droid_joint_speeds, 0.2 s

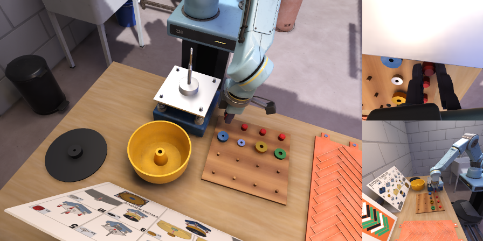R joints -40 51 -20 86 3 54 71, 583 266 48, 2 -5 -100, -94 -34 0, 17. Torso joints 541. Base. Camera 1016 275 605, -55 -19 -82, -37 93 3

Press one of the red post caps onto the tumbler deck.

[0.10, -0.41, 0.10, 0.03, -0.37, 0.37, -0.64, 1.00, 0.000, 0.000, 0.000, 0.00]
